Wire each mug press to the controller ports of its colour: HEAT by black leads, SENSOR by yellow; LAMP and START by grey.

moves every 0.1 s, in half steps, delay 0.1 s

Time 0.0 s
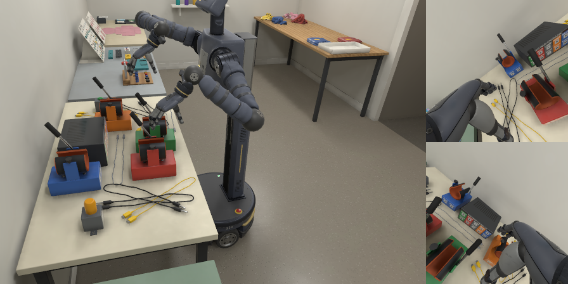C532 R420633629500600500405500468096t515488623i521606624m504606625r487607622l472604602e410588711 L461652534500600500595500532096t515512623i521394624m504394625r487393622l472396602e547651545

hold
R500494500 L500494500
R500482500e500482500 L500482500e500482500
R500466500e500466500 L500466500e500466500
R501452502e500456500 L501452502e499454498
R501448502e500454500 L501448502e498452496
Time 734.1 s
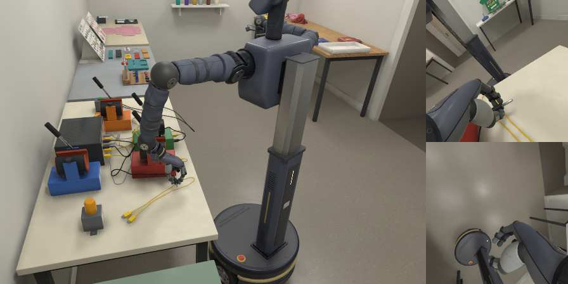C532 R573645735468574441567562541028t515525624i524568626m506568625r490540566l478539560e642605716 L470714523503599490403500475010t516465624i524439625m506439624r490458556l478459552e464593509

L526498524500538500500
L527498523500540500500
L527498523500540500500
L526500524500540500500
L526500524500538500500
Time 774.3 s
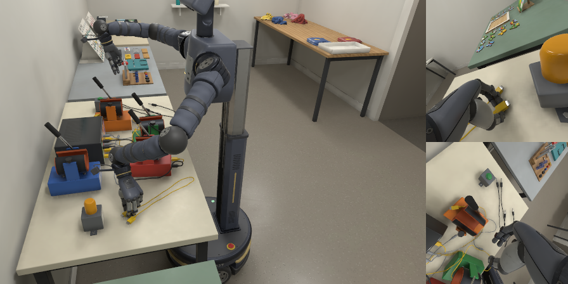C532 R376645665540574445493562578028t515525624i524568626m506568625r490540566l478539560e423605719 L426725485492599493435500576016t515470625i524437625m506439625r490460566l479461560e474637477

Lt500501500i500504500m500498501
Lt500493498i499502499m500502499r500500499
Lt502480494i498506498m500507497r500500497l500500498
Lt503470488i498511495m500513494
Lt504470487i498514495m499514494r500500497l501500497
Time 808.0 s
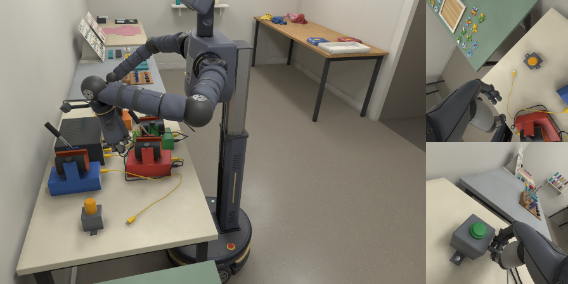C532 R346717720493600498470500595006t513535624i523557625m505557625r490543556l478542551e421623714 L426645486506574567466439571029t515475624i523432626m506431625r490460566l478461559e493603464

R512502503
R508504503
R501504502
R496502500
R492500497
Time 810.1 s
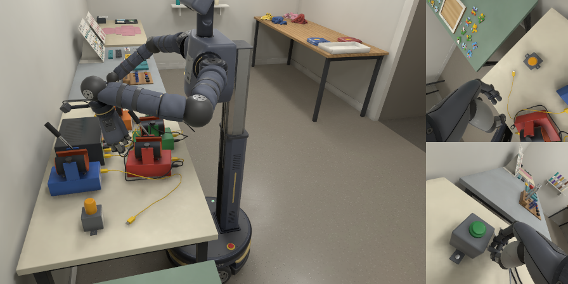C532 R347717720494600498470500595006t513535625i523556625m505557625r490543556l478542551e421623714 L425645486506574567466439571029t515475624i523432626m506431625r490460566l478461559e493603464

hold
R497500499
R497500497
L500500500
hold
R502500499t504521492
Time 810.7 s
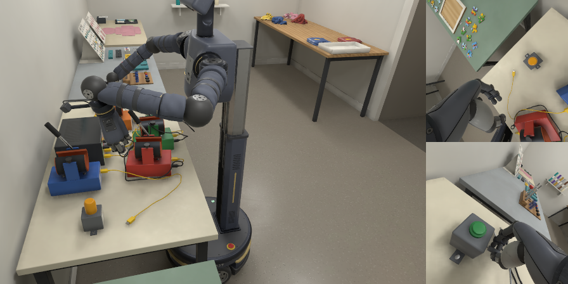C532 R347717720494600498470500595006t513535625i523556625m505557625r490543556l478542551e421623714 L426645486506574567466439571029t515475624i523432626m506431625r490460566l478461559e493603464

R507500501
R507502506
R505504511
R501502508 L500500500
R497500503
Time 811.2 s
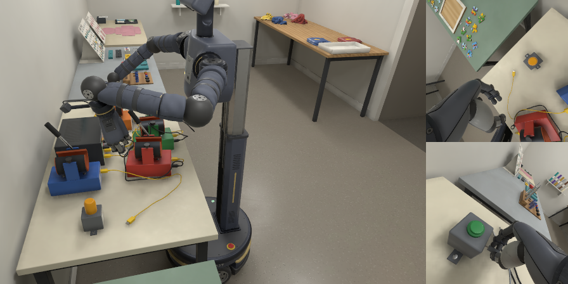C532 R348717721493600498470500595006t514536625i523556625m505557625r490543556l478542551e422622715 L425645486506574567466439571029t515475624i523432626m506431625r490460566l478461559e494603464

R490500498
R489500496
hold
R495498498
Rt502520492m500490495
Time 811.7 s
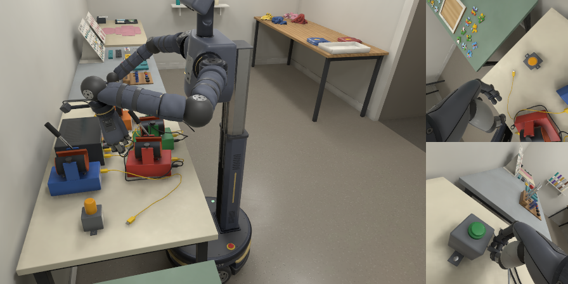C532 R346717721494600498470500595006t514536625i523556625m505556625r490543556l478542551e421623714 L425645486506574567466439571029t515475624i523432626m506431625r490460566l478461559e493603464

hold
R497500499
hold
L500500500
R504500500
R513500501499502503500
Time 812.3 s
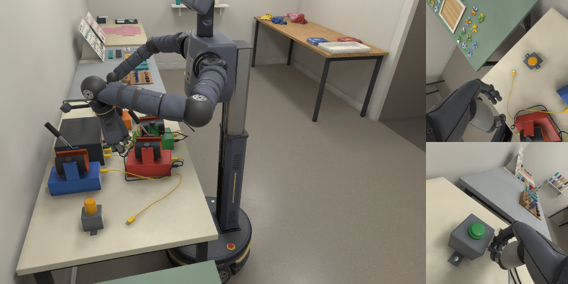C532 R346717721493600498470500595006t514536624i523556625m505556625r490543556l478542551e421623714 L425645486506574567466439571029t515475624i523432626m506431625r490460566l478461559e493603464

R517500499499514507500
R515500495497526512500
R510500489496534517500
R510502487496536517500
R510502487498534516500
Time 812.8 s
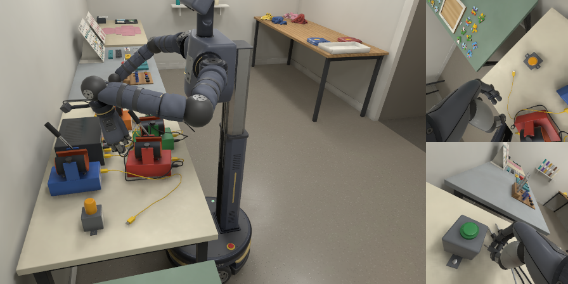C532 R349717719483598498490500599006t514536624i523556625m505557625r490543556l478542551e423623715 L426645486506574567466439571029t515475624i523432626m506431625r490460566l478461559e493603464

R509502490500532515500
R506500493502520510500
hold
R500500500
hold
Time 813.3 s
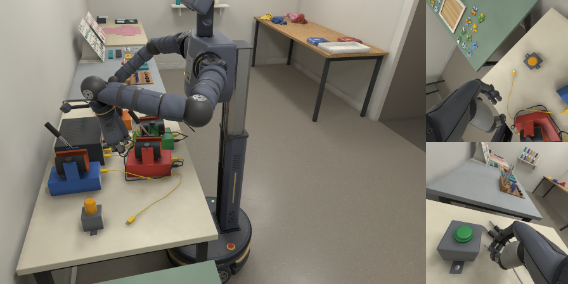C532 R351718718474597503508499600006t514536624i523556625m505557625r490543556l478542551e422625714 L425645486506574567466439571029t515475624i523432626m506431625r490460566l478461559e493603464

Rt501520493
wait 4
R499500498
hold
hold
R500498500
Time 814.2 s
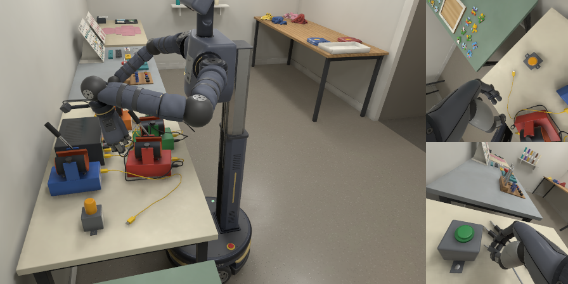C532 R350718718474597503508499600006t514536625i523556625m505557625r490543556l478542551e422625714 L425645486506574567466439571029t515475624i523432626m506431625r490460566l478461559e493603464

hold
R501500502500498500500
R498500505500486500500
R497498508500472500500
R496496511501464502500
R494496511501462502500
R494498511501464502500
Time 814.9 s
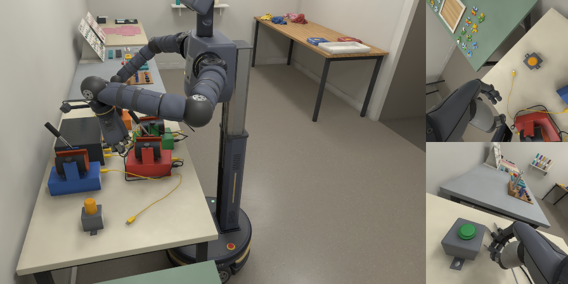C532 R349717719474596498491499600006t514536625i523556625m505557625r490543556l478542551e425623717 L425645486506574567466439571029t515475624i523432626m506431625r490460566l478461559e493603464

R493498509499466503500
R496498506498478501500
hold
hold
R500500500
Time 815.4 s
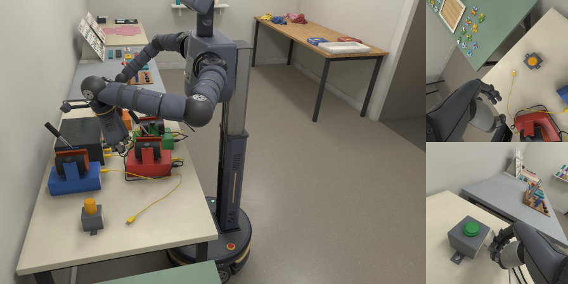C532 R348717721474596492468500595006t514536625i523556625m505557625r490543556l478542551e429621721 L425645486506574567466439571029t515475624i523432626m506431625r490460566l478461559e493603464

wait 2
R496500500
R493500499
R493500499
R493500499t500519493i499492497m501491496
R493500499
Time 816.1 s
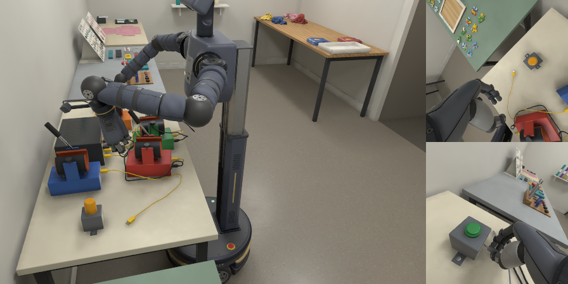C532 R347717720474596492468499595006t514536625i523556625m505557625r490543556l478542551e428621720 L425645486506574567466439571029t515475624i523432626m506431625r490460566l478461559e493603464

R495498498
R495498498
hold
hold
R494500496
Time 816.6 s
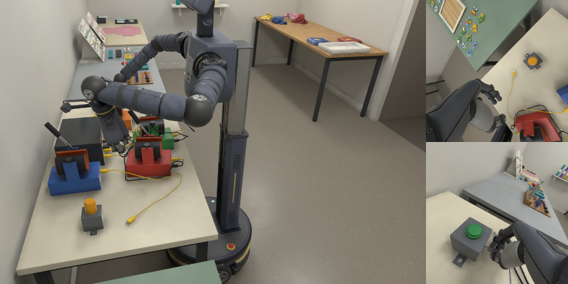C532 R346717720474596492468499595005t513536624i523555625m507557625r490543556l478542551e427622719 L425645486506574567466439571029t515475624i523432626m506431625r490460566l478461559e493603464

R493500494
R491500495t502520493m499490495
R491500495
R491500495
Rt504520493i499495498
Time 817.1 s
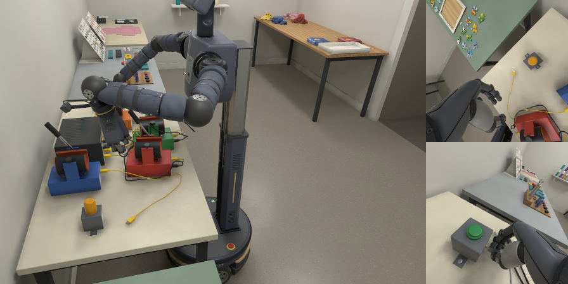C532 R346717720474596492468499595005t512536624i523555624m507557625r490543556l478542551e427622719 L426645486506574567466439571029t515475624i523432626m506431625r490460566l478461559e493603464

R493500494
hold
Rt506520493
Rt506518493
R500502500t503511496i499496499m499495499
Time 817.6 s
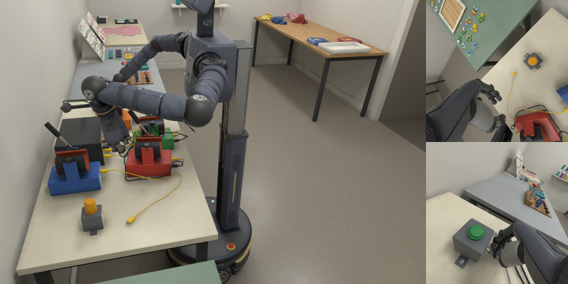C532 R345717720474596492468500595000t514545622i523552623m506553623r490543556l478542551e426622719 L426645486506574567466439571029t515475624i523432626m506431625r490460566l478461559e493603464

R503500501t503511495m499495498
Rt501497503i501500502m500498502r500497510l501497509
Rt501498503i501499502
Rt501499502i501498501
Rt501505498i499497498m500497498r500500502l500500501
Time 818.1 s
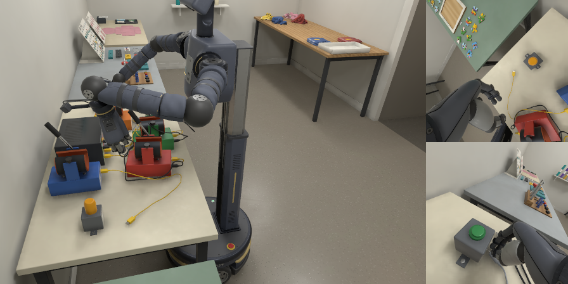C532 R345717720474596492468500595000t515542624i524553626m506552625r490540564l479539558e426622719 L426645486506574567466439571029t515475624i523432626m506431625r490460566l478461559e494603464

R506498499501510497500t501503498i499500499m500500499
R516496497500524496500t500494499i501507500m500507499l500501500
R521496493499530494500t500487500i501513500m500513500
R522496495501532493500t500485500i500513500m500513500
R520496496501534493500t500490501
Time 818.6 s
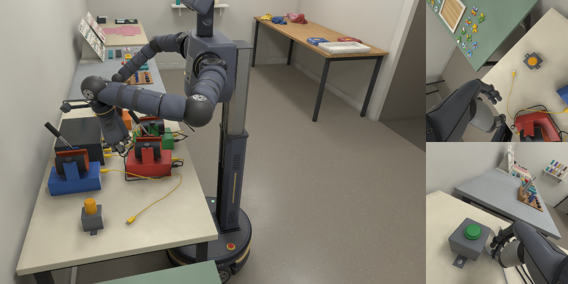C532 R348716719476597495481500598005t515538624i524557625m506558625r490540566l479539559e425622718 L425645486506574567466439571029t515475624i523432626m506431625r490460566l478461559e493603464

R520498496501534493500
R520498496499532492500
R520496496499530492500
R512496497500520496500
R506500499
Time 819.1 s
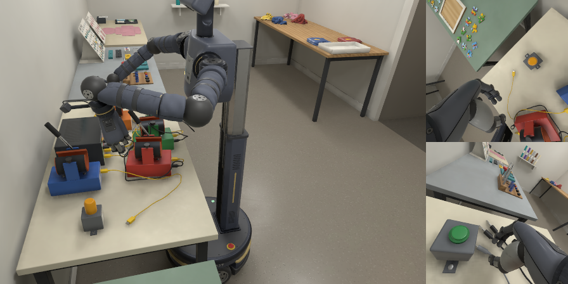C532 R354716718483598502514500599024t515528625i523566625m506566625r490540566l479539560e422624714 L425645486506574567466439571029t515475624i523432626m506431625r490460566l478461559e493603464

R503500501500502500500
hold
hold
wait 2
R497500499
hold
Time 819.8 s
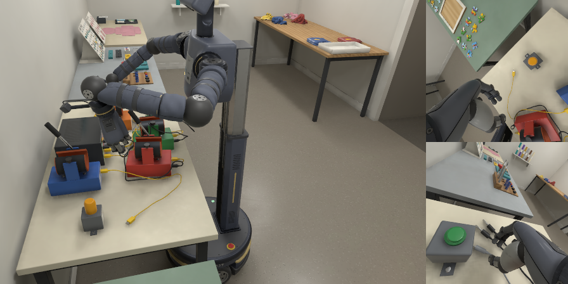C532 R354715718483598503516500599024t515528625i523566625m506566625r490540566l479539560e422624714 L425645486506574567466439571029t515475624i523432626m506431625r490460566l478461559e493603464

R497500499
hold
hold
R497502499499500498500
R483508501502494490500
R469514505505490482500
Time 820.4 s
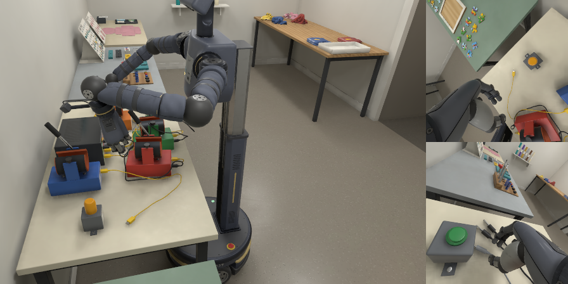C532 R354716718483599503515500599024t515528625i523566625m506566625r490540566l479539560e421624714 L425645486506574567466439571029t515475624i523432626m506431625r490460566l478461559e493603464

R469522505505490482500
R478528501504490485500
R489528500
R498524501
R501520502
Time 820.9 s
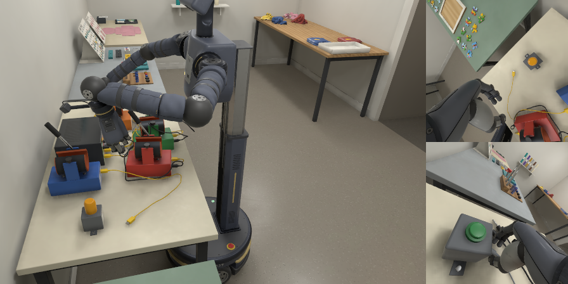C532 R348722719496600505507495600024t515528625i523566625m506566625r490540566l479539560e414630703 L425645486506574567466439571029t515475624i523432626m506431625r490460566l478461559e493603464

R501516502t500506499i500497500m500497500
R500510500t500507499i500496500m500496500
R502510499t500506500i500496500m500496500
Rt500504500i500496500m500496500
Rt500504500i500496500m500496500
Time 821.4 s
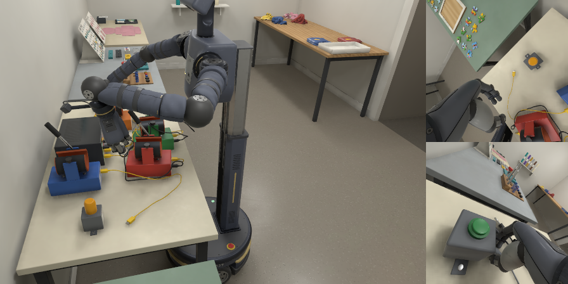C532 R348724718495600505507495600016t515532624i523563625m506563625r490540566l479539560e414632702 L426645486506574567466438571029t515475624i523432626m506431625r490460566l478461559e493603464

Rt500504500i500495500m500496500
Rt500505500i500495500m500496500
Rt500506500i500495500m500496500
Rt500502499i500501500m500498500
Rt501510497i499497499m500498499l500500499
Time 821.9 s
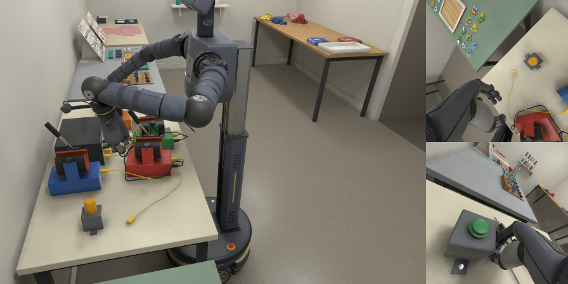C532 R348724718495600505507496600010t515533625i524557626m506558625r490540566l479539560e414632702 L426645486506574567466438571029t515475624i523432626m506431625r490460566l478461559e494603464

Rt502518494i499493497m499495497r500500497l500500497
Rt502523491i498490496m499492495
Rt502521492r500500497l501500497
R502506504t502521492i498490496m500491496r500500497l501501498
R505496502r500500497l501501498
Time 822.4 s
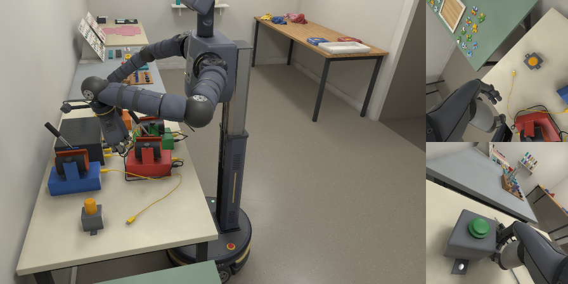C532 R348724718495600505507496600007t515535624i523557625m506557624r490540563l479539557e414632702 L426645486506574567466438571029t515475624i523432626m506431625r490460566l478461559e493603464

R510486502r500500497l500500498
R512476502499500507500r500500497l500500498
R515470500497500514500
R518472501495502519500r500501498l500501498
R515480500494502520500 L502500499
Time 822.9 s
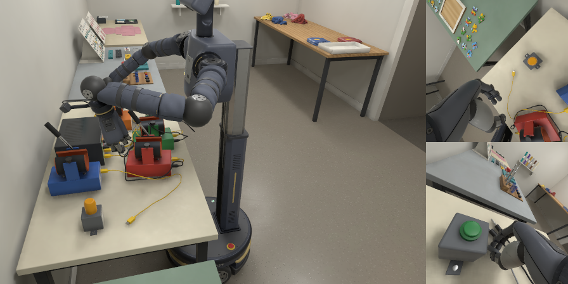C532 R350719719489599504507497600007t515535624i524557625m507558625r490540559l479540553e419627711 L425645486506574567466439571029t515475624i523432626m506431625r490460566l478461559e493603464

R509490500495500513500
R503496501t503520493r499501499l500501499
R501500502
hold
Rr500501499l500500499
